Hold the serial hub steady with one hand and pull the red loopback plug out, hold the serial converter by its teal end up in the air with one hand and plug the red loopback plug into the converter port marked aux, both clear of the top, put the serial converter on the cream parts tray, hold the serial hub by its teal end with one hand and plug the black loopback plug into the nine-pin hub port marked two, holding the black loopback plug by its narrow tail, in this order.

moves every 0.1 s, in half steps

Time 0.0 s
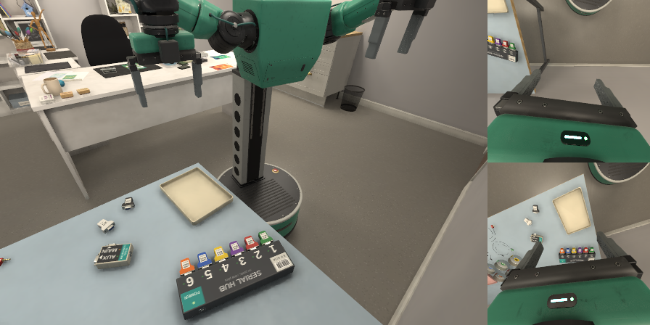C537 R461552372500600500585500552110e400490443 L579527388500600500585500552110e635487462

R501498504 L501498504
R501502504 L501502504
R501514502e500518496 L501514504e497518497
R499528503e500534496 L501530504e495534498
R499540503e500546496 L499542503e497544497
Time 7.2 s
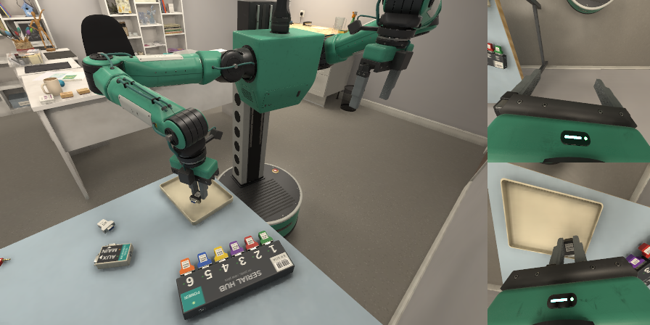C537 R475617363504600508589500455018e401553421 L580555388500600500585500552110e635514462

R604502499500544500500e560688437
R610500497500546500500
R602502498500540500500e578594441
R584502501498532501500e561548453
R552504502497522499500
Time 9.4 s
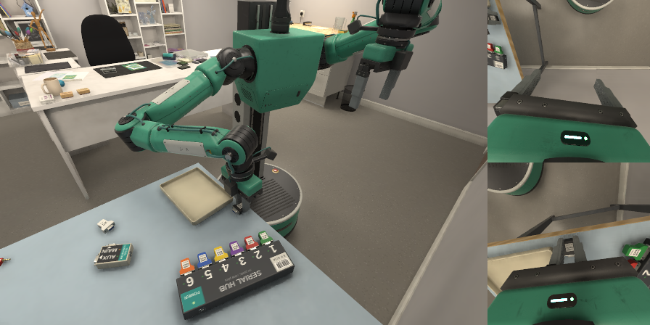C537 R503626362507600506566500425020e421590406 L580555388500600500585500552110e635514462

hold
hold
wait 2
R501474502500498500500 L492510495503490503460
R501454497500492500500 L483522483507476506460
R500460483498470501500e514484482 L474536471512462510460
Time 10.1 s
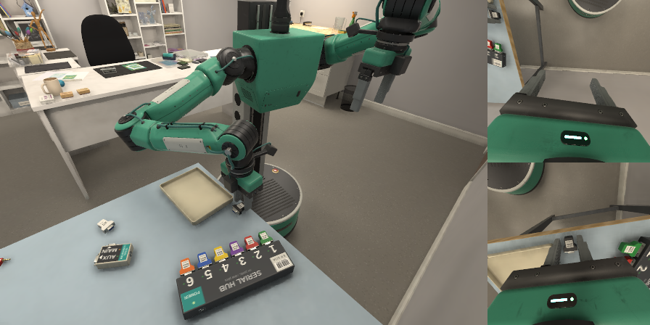C537 R503622361507600506568500427032e421589404 L578557386497600503580501559081e632516460

R499480470498448501500e518482478 L464548462516452513460
R499490464498438501500e524494478 L458556456515446518466
R499492462498434501540e526496477 L457556454514444520500
R500492461496434501540e524492478 L459554453510444522500
R501494463496434501540e520486480 L456554452508444522500
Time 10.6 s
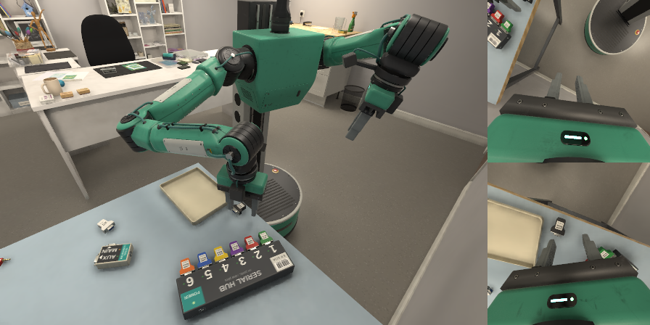C537 R503619351502600507597500475065e427586399 L567572373477597511542500591029e622529450

R499494464498434501500e520482480 L456554450505442524500
R499494462498434501500e521488481 L455554449503442525500
R500494461496434500500 L457554448501444525500
R500494461496434500500 L458554445497444525500
R500494461496434500500 L457552443494442524500
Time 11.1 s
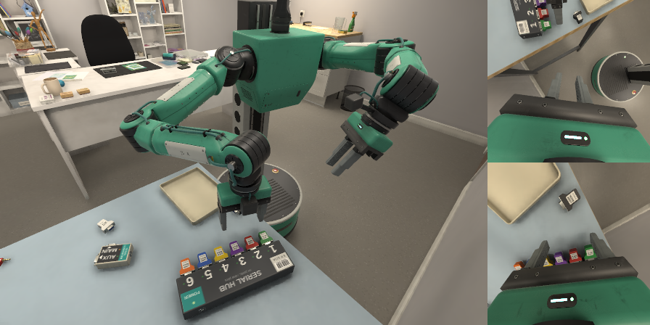C537 R503618341498600506595500531084e432583394 L556586359455589498494499600029e619542446

R500494461497434499500 L459550443492442524500
R500492461497434499500 L459552443488444524500
R500492461496434500500 L461552442485444523500
R503494463497432499500 L463550441484442521500
R502494461497434499500 L466548442482444520500
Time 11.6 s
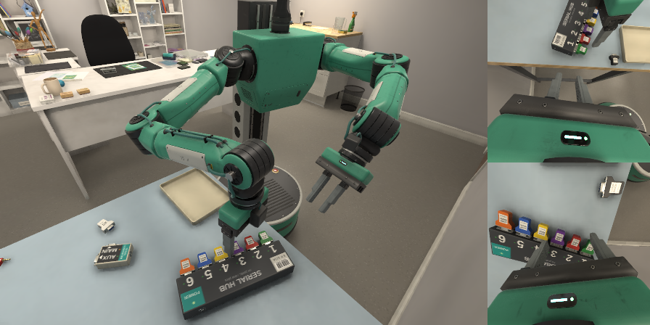C537 R503617329497600502553500585084e437582391 L544602341448575460439500579029e618552444

R500494461497434499500 L469544447480448516500
R501494463497434499500 L475538456483454513500e445488491
R501494463497434499500 L482524470486468509500e447486490
R500492461499434498500 L489514481489480506500e460494496
R502492465499440498500e523486487 L496508489493486503500e471502496
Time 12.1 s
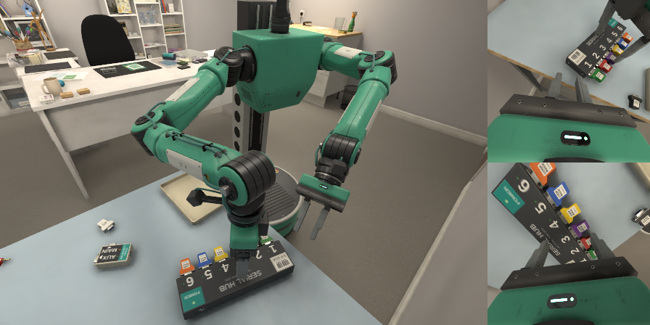C537 R503616318498600500493500600084e443580387 L538612329459563434415500553029e607549442

R504494471497448499500 L499504496496492501500e484508497
R501494480497460499500 L500498500497496499500
R502496489499474498500
R500498494500486500500
R501498497500492500500
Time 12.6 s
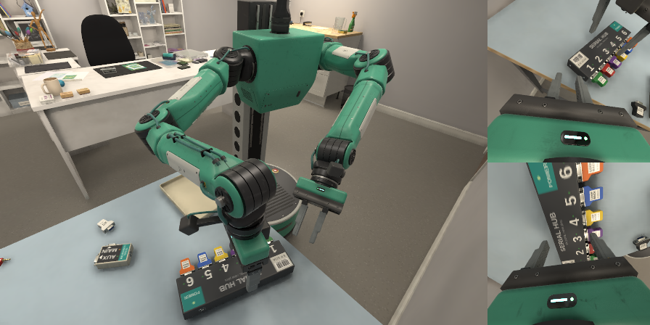C537 R503615312500600500461500592084e446578385 L537613328462562431413500549029e604549442

L502498506
hold
R499496503
hold
hold
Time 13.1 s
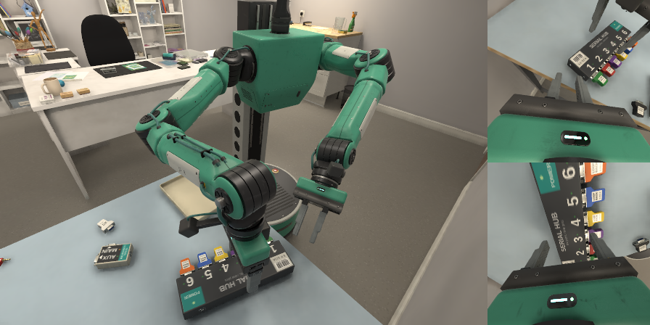C537 R503615312500600500460500592084e447578385 L537613328462562431413501549029e604548442

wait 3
L500496506
L501496508
hold
hold
R501508504
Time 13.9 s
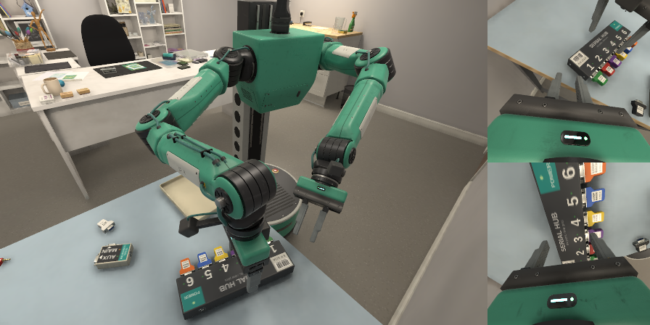C537 R503615312500600500460500592084e447578385 L537613329462562431413501549029e604548442

R502518506
R502520506499500503500
R501514504
R501506504
R499502503
